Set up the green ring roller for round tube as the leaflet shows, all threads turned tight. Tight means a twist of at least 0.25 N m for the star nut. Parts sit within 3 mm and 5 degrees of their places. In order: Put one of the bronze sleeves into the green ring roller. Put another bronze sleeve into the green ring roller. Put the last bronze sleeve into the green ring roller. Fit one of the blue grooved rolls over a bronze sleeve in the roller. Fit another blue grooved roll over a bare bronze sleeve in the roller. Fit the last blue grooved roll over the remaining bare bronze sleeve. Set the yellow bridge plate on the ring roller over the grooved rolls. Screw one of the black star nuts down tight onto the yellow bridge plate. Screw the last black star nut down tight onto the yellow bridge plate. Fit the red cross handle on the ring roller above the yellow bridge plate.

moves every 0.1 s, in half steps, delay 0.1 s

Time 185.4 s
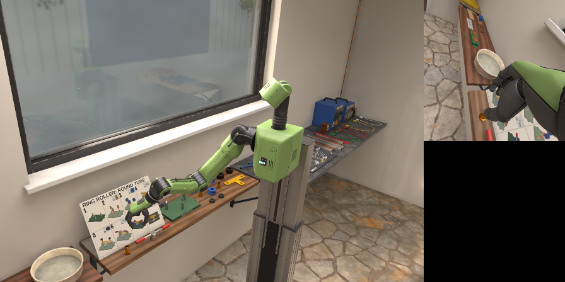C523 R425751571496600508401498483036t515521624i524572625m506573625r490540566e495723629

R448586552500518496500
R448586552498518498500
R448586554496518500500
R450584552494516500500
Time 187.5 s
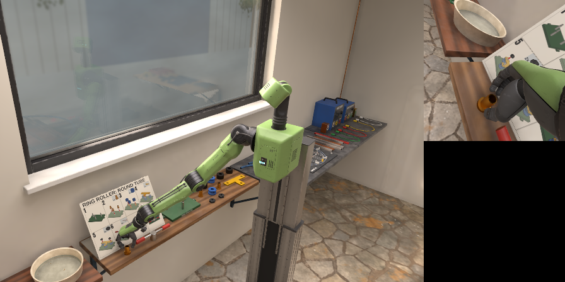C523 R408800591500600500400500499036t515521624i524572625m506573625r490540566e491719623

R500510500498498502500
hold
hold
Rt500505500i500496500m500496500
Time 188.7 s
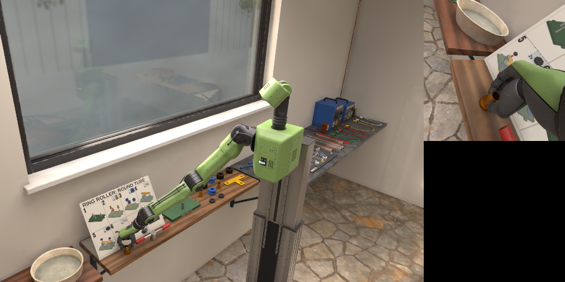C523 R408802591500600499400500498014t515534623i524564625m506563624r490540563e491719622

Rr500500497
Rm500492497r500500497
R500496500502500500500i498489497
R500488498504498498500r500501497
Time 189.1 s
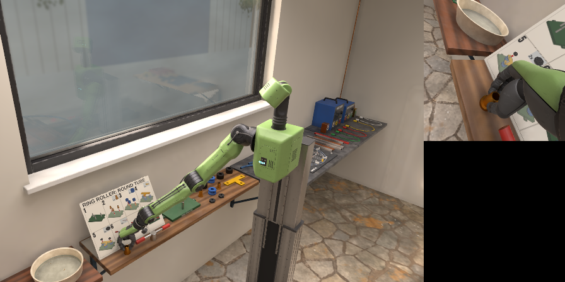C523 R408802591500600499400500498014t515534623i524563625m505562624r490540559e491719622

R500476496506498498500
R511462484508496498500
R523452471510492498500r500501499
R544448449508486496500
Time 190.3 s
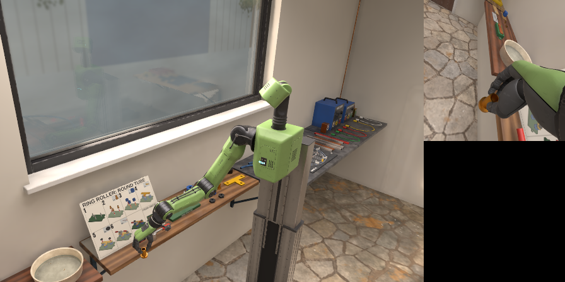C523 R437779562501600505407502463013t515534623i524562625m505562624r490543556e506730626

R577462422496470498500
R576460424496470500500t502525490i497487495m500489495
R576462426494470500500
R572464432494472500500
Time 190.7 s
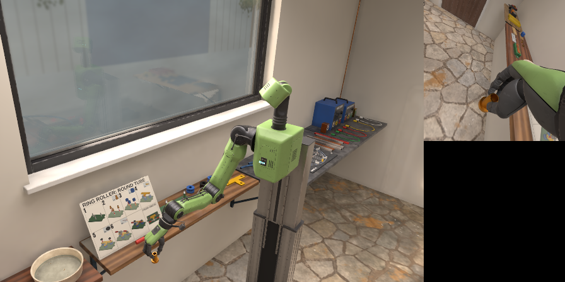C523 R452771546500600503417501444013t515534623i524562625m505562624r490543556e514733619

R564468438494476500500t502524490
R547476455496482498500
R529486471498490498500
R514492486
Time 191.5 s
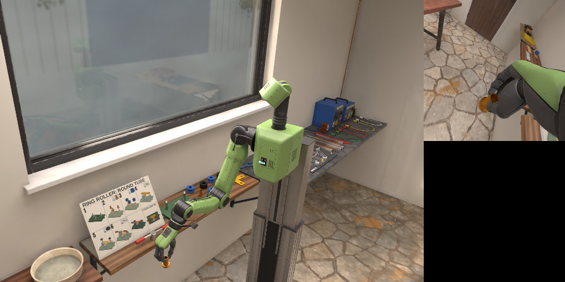C523 R465764535500600499427500431013t515534623i524562625m505562624r490543556e522735611

B500500496
B500500488
B500500478
R500500502 B500500469
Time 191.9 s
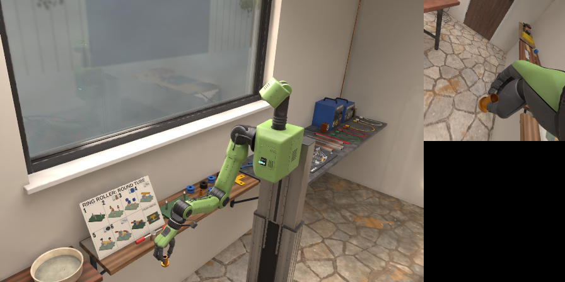C523 R463764537500600499426500433013t515534623i524562625m505562624r490543556e522735612

B500500460
R500500502 B500500452
B500500445
R500498502t501523491 B500500438
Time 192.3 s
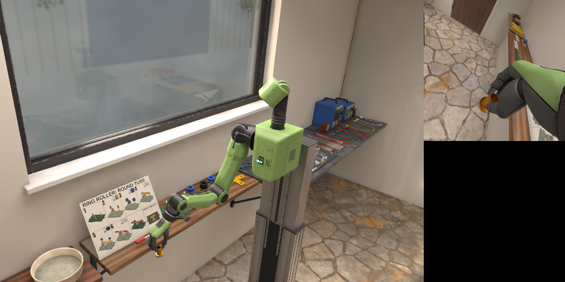C523 R453764556500600499417500444013t515534623i524562625m505562624r490543556e521735622

B500500432
B500500426
R500500502 B500500422
B500500418
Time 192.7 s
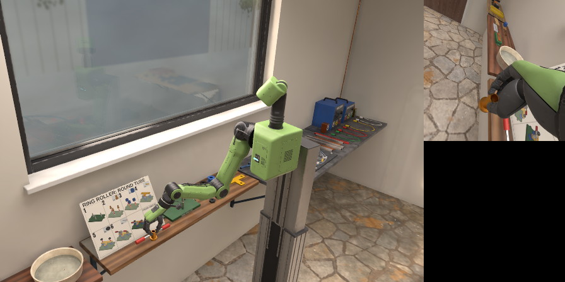C523 R442764586500600499407500462013t514534623i524562625m505562624r490543556e523735637

B500500416
B500500413
B500500412
B499500412
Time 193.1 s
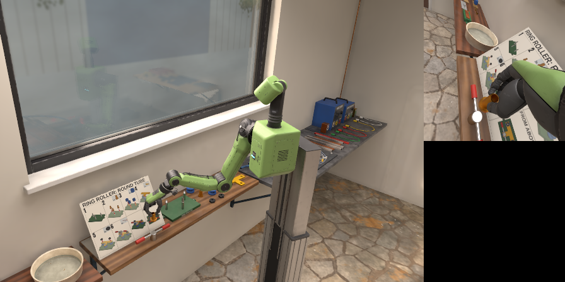C523 R439765624500600499401500486013t514534623i524562625m505562624r490543556e529735653

B499500414
B500500416
B500500419
R500498500500500500500 B500500423
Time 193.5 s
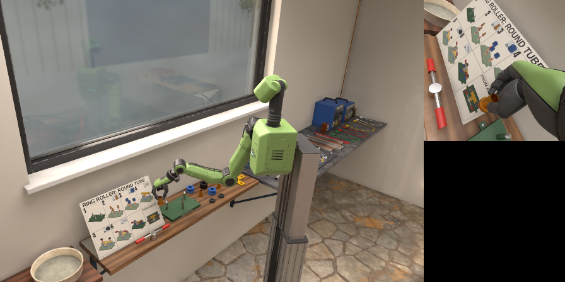C523 R444764661500600499401500510013t514534623i524562625m505562624r490543556e539735667

B500500429
B500500434
B500500441
B500500448
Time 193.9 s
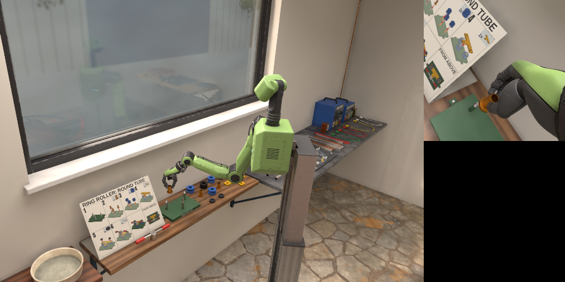C523 R455764688500600499404500529013t514534623i524562625m505562624r490543556e549735677

B500500456
R498500499 B500500464
B500500473
R499498497 B500500482
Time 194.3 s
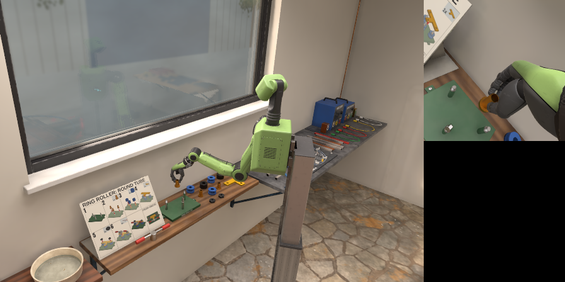C523 R462764702500600499408500539013t514534623i524562625m505562624r490543556e555735680

B500500491
R499498497
hold
hold
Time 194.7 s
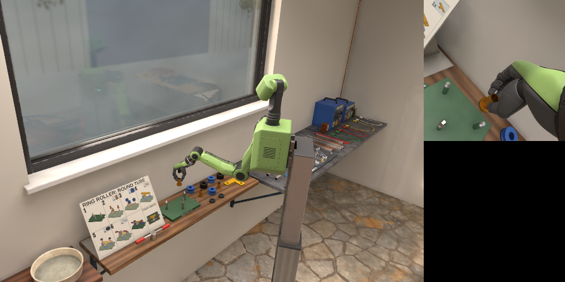C523 R464764704499600499409500541013t514534623i524562625m505562624r490543556e557735681

R500500500
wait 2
R494504493500498500500
R486508483500494500500
R473516468497488501500
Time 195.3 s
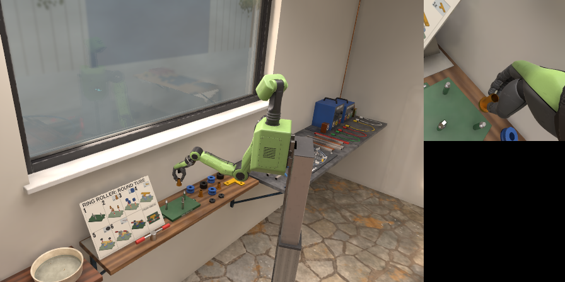C523 R464765703500600499408500540013t514534623i524562625m505562624r490543556e556734680

R460522453497484501500
R449530439499480502500
R444534430499476502500
R449536435501476503500
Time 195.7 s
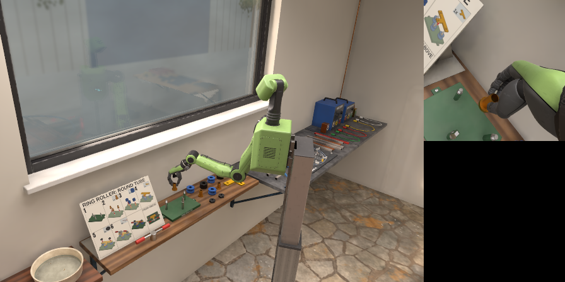C523 R455770693499600498404500528013t514534623i524562625m505562624r490543556e549733673

R460536444502478501500
R477532463503484499500t503524490m501489495
R489522480
R497512492500496500500
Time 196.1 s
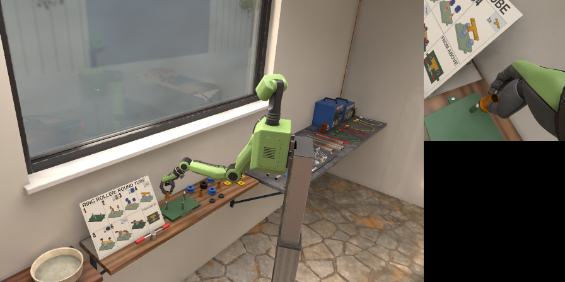C523 R448777684499600499401500515013t514534623i524562625m505562624r490543556e544731670

R499504497
hold
hold
R496504498501498498500
R494512499
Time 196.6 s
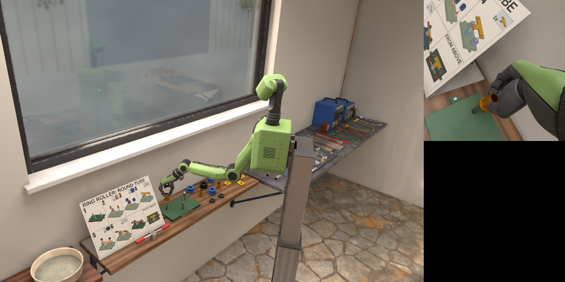C523 R447779683500600499401500514014t514534623i524562625m507563624r490543556e543730669

R494522499501498498500
R497528501
R500528500
R502528501
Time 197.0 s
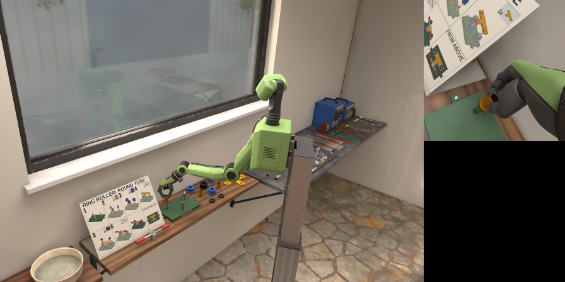C523 R446783683501600500401501512014t514534623i524562625m507563624r490543556e542729670

R500532500
R499538502
R497542501t504523491i498488496
R497540501
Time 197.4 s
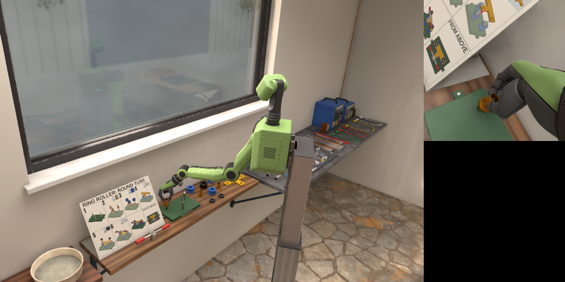C523 R447790683501600500401501513014t514533623i524562624m507563624r490543556e541729670

R497532501499502502500
R497520501
R497510501
Rt503525490m499491496
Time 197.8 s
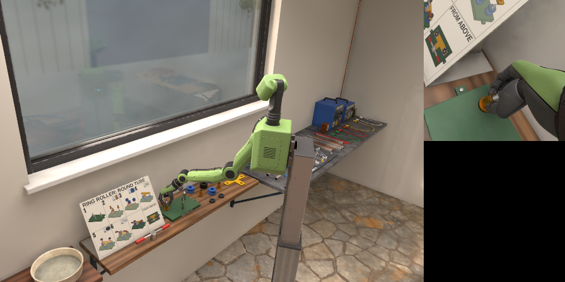C523 R447796683500600500401500514014t516532624i524561624m507562624r490543556e540728670

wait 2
Rt501513496i499495498m500495498
Rt500499500i500499500m501500500
Rt500498500i500502500m501502500
Rt500498500i500503500m500503500
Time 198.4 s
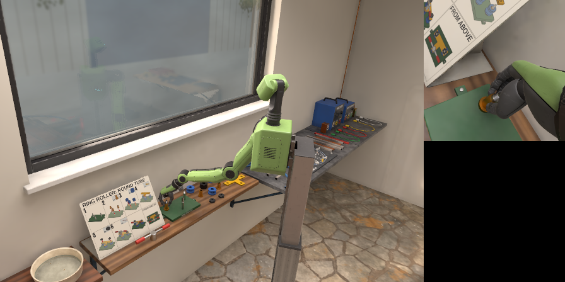C523 R447796683500600500401500514015t515531624i524561624m506561623r490543556e540728670

Rt500498500i500504500m500504500
Rt500494500i500506501m500507501r500499502
Rt500493500i500506501m500505501r500499505
Rt500495500m500504501r500499506
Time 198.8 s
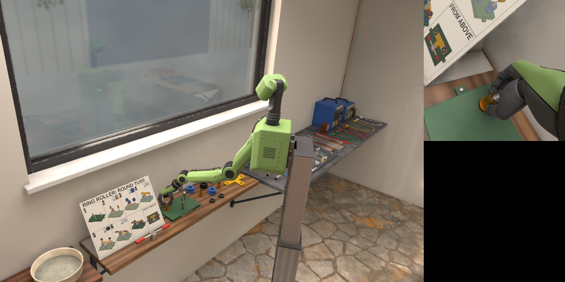C523 R446797683501600500401501514023t515527624i524566625m507566624r490543556e540728671

Rr500499505
Rr500499505
R500494500i500501500m500501501r500498504
R500482500498502499500r500499503
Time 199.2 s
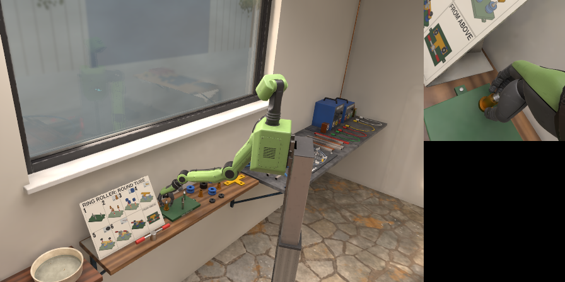C523 R446797683501600500401501514032t515522624i524570625m507570625r490541563e540728671

R500464500497504501500r500499502
R502448501496508505500
R511442509494512504500t500499500i499502500m500502500
R527444523495516502500
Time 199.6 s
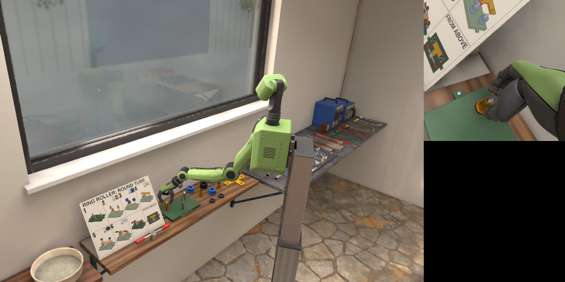C523 R446788683498600497402499517033t515522624i524571625m507571625r490540566e543730670

R546460543496520500500
R568480562496526498500
R581494572497530497500
R585500579497532497500
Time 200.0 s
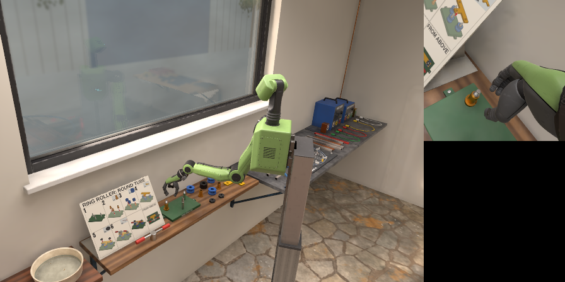C523 R455782691498600495405500530036t515522624i523573625m507573626r490540566e551734673

R585500579499532497500
R582500580499532497500
R583502578501532498500
R586508577502532496500
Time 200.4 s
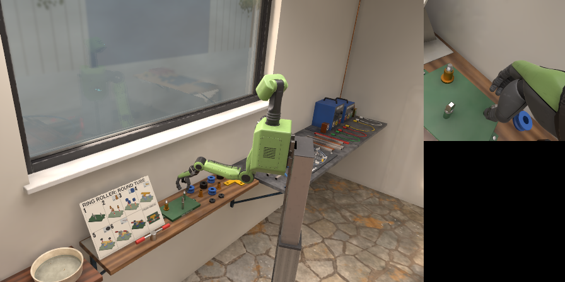C523 R472781707498600494414502551036t515522624i523573625m507573626r490540566e566737682

R587510575502532496500
R587508575502532496500
R586506577503532497500
R586506577505532498500
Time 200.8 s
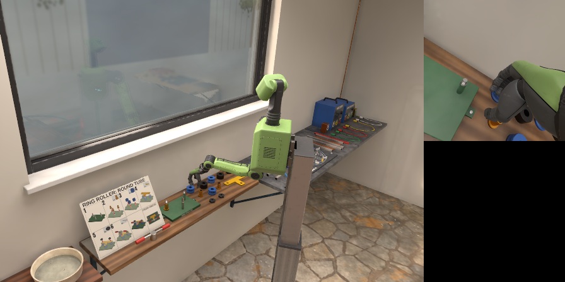C523 R492783724499600495430503572036t515522624i523573625m507573626r490540566e585736695

R586504577506530496500
R584502576506530496500
R584502576506530496500
R583504578508530497500
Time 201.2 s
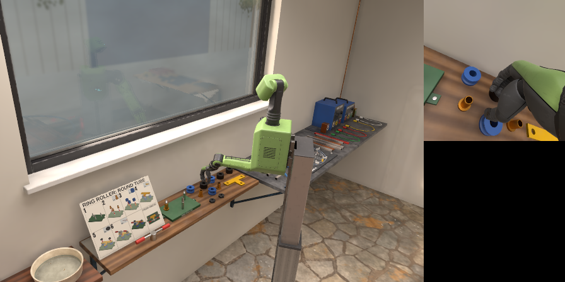C523 R508784738500600499445501584036t515522624i523573625m507573626r490540566e595731704

R580508576508530497500
R572514568505530498500
R557520553502528501500
R536522532498522504500
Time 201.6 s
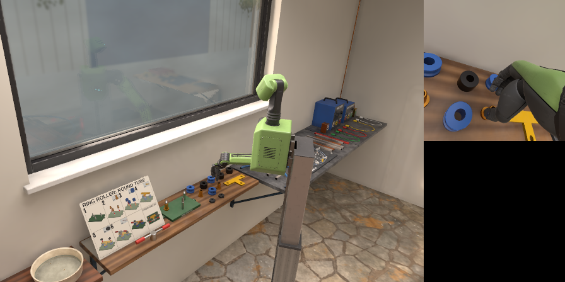C523 R524786753502600503464498593036t515522624i523573625m507573626r490540566e604724713

R518518513498512504500
R507508503
R502500501500502500500
hold
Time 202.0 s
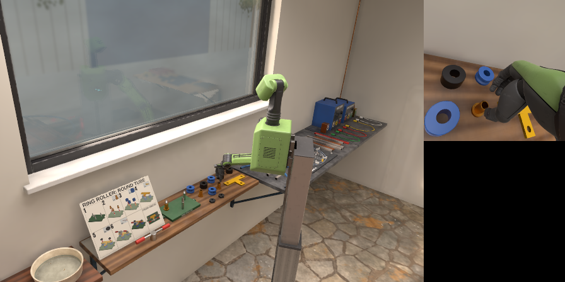C523 R529790757500600502474498597036t515522624i523573625m507573626r490540566e606722714

hold
R500512500498496499500
R500528500498494499500
R502542501497490501500
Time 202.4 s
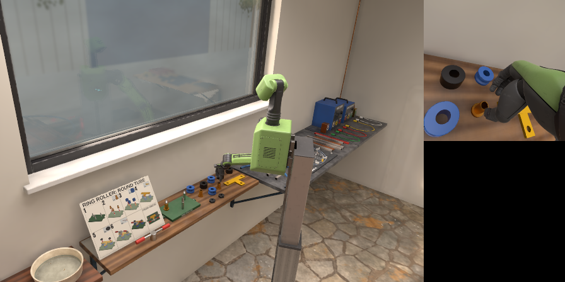C523 R529791757500600502473498596036t515522624i523573625m507573626r490540566e605723713

R502548501497488501500
R502542501498490499500
R500530500498492499500
R500516500
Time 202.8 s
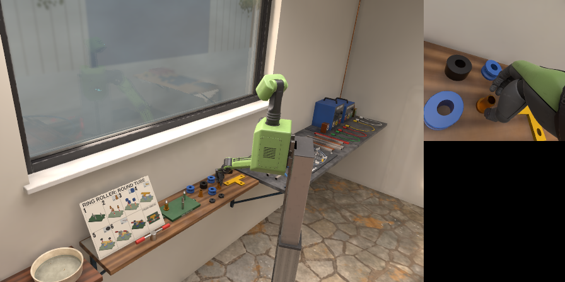C523 R529799757500600500467500594036t515522624i523573625m507573626r490540566e604725711

hold
hold
Rt500504500i500496500m500495500
Rt500512500i500488500m500488500
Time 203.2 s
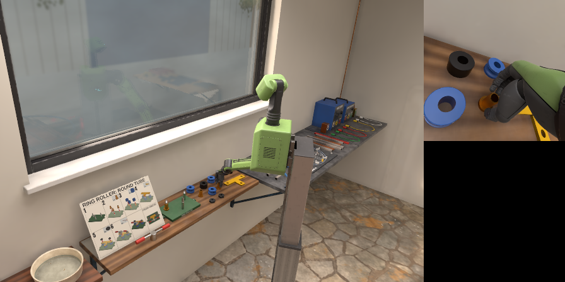C523 R529801757500600500465500594036t515522624i523573625m507573626r490540566e603726711

Rt500504500i500496500m500496500
Rt501509498i500496499m499496498r500500499
Rt502520494i499491497m499491496r500500497
Rt503530489i498484495m499484494
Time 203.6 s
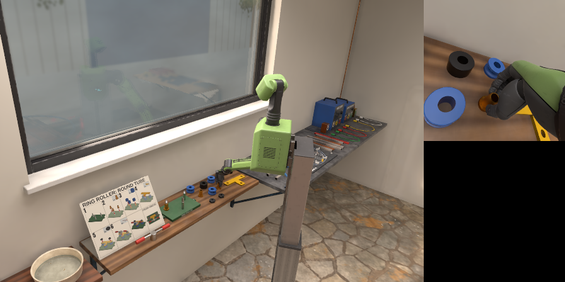C523 R529801757500600500465500594020t515530623i523565625m506565625r490540566e603726711

Rt503528489i498483495r500500497
Rt502524490i498485495m500489495r500500497
Rt502518494i499489497m500492497r500500497
Rr500500497
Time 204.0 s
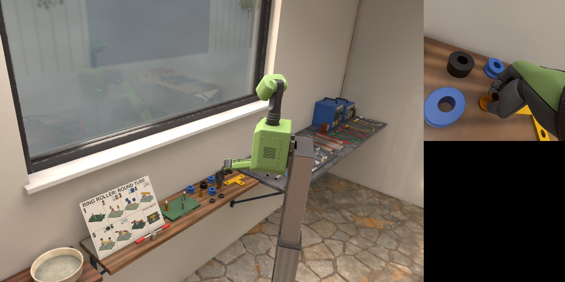C523 R529801757500600500465500594014t516534623i524563625m506561624r490540562e603726711

Rr500500497
Ri498490497m500493497
Rt502517494r500501498
R498498499t502516494i498491497m500494497r500501498
R498488499503496499500
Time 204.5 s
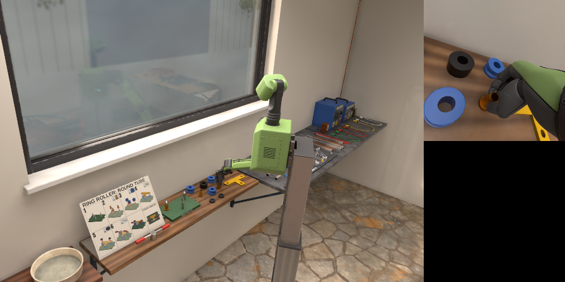C523 R529801757500600500465500594014t516533624i524563625m507562624r490541558e603726711

R495476496504490495500r500501499
R484462486507484494500t502517494i498490497m499493497
R468450474506482496500t502518493m499492497r499502499
R445446457503478499500t503522491i498488495m499491496
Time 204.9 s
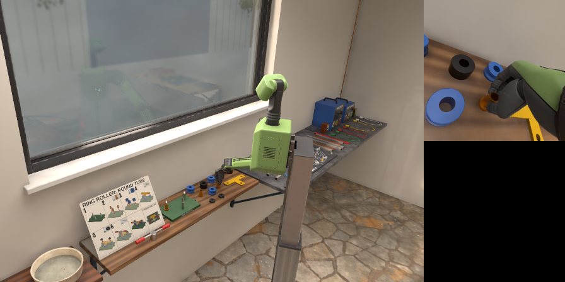C523 R528797757503600502460499591014t516533623i524564625m506562624r490542556e604725712

R428450441502476501500t503525490i498486495m500489495
R419464428497474501500t503527488i497484494m500488494
R416474424495474502500
R413478425495476502500t503528488i497483494m499487494
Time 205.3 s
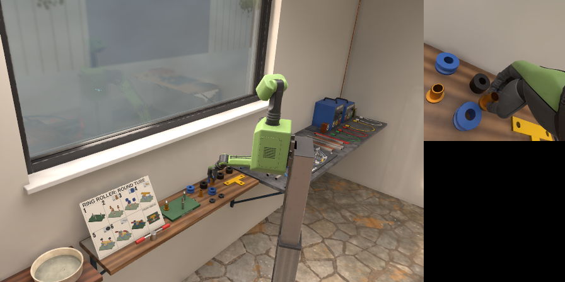C523 R515787746502600504445498583014t516534623i524564625m506562624r489543556e600728708

R413476427495474502500
R413472427497472503500
R413472427497472503500
R412472429498472504500t503525489i497484494m500488495
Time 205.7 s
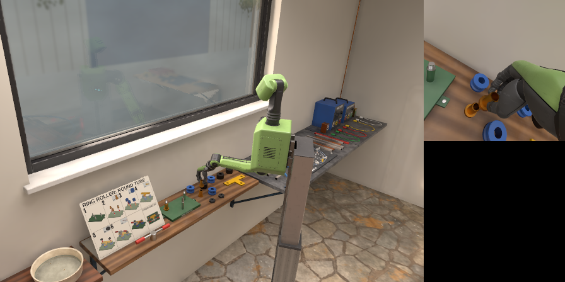C523 R495781729500600501429499570013t515534623i524564625m505561624r489543556e584735696

R413472430498472504500t503524490i497484495
R418478434499472502500m500489496
R426486440499474502500t503523491i497485495
R448500454500480500500t503522492m500490496
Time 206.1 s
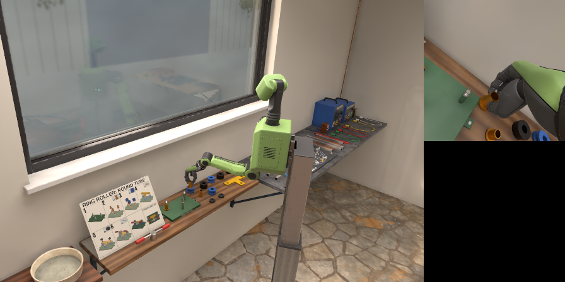C523 R478777716499600500416499554013t515534623i525564625m505561624r489543556e569737687

R471510471500486496500t503520492i497486495m501491496
R491510487t503519493m501492496
Rt503518494i497487496m500493497
Rt502517494m500493497
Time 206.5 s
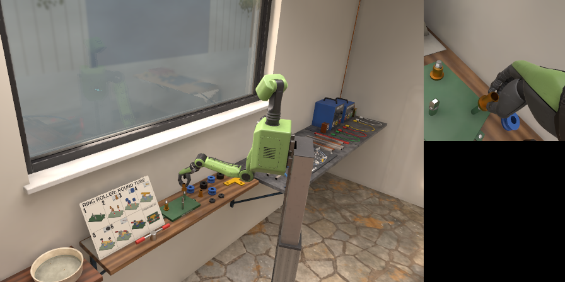C523 R472778711501600500412501547013t516534623i524564625m506561625r489543556e565737684

Ri498488496
R500500500
R502506501501498503500
R504514502502498505500t502519493i497487496
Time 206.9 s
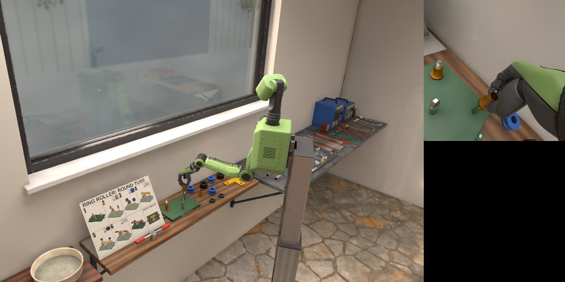C523 R472778711501600500412501547014t516533624i524564626m506561625r489543556e565737684

R504524502502496505500
R502530501
R500530500
R501528498500498500500
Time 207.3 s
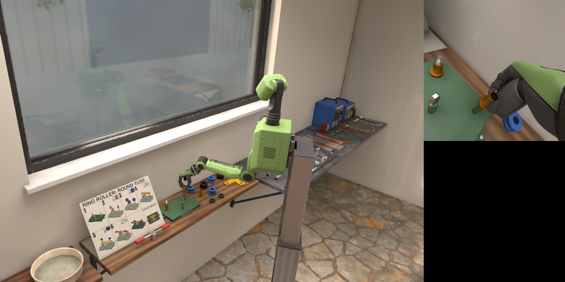C523 R473782711498600501411497545014t516534624i524564626m506561625r489543556e567737684

R500532500
R500540500500498500500
R500544500500498500500
R501540498500498500500
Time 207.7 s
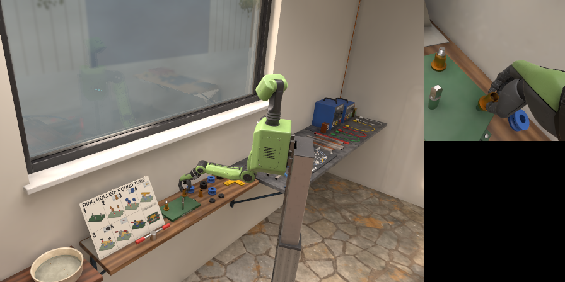C523 R473789711498600501410498544014t516533624i523564626m506561625r489543556e567737683

R500532500
R498520499
R500510500
R501502498
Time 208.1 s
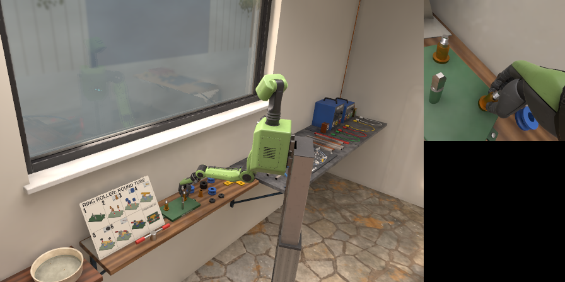C523 R473797711498600501410498544014t516533624i523564626m506561625r489543556e566737683

Rt501519493
hold
Rt500514496i499490497m500494498
Rt500505499i500497499m500498499
Rt500499500i500501500m500501500
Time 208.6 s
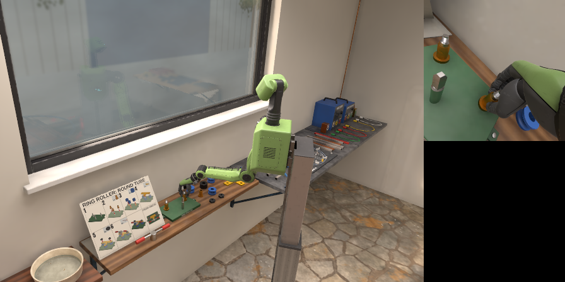C523 R473797711498600501410498544014t516533624i524564626m506561625r489543556e566737683

R500502500t500498500i499502500m500502500
Rt500497500i499503500m500503500
Rt500496500i499504500m500504500
Rt500493500i500506500m500507500r500498504
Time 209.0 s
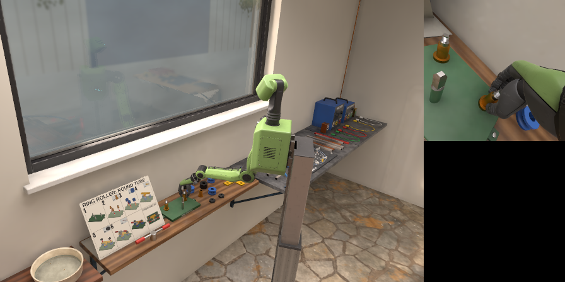C523 R473797711498600501410498544019t516531624i523567626m506564625r489543556e566737683

Ri500504499r501497506
Rt499495500r501498507
Ri500500499r500499506
R500498500i501499500r500500504
